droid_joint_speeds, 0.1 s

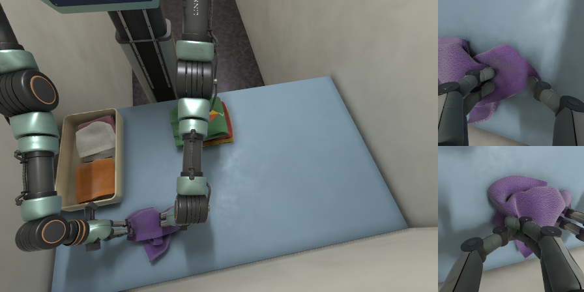R joints 42 -8 35 17 -75 -106, 607 -69 56, 0 38 -92, -30 88 36, 0, tips 0 0 143, 12 0 143, -12 9 147. L joints 36 -8 42 12 -76 -87, 584 88 28, 1 -31 -95, -3 95 -31, 45, tips 0 31 145, 12 -32 147, -12 -32 147. Torso joints 800. Base. Camera 648 222 760, -40 4 -92, 9 100 0

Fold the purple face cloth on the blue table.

[0.04, -0.03, -0.11, -0.02, 0.08, 0.01, 1.00, 0.000, 0.000, 0.000, 0.000, 0.000, 0.000, 0.000, 0.000, 0.000, -0.03, 0.05, 0.07, 0.04, -0.04, -0.03, 0.61, 0.000, 0.000, 0.000, 0.000, 0.000, 0.000, 0.000, 0.000, 0.000, 0.000, 0.000, 0.000, 0.00]
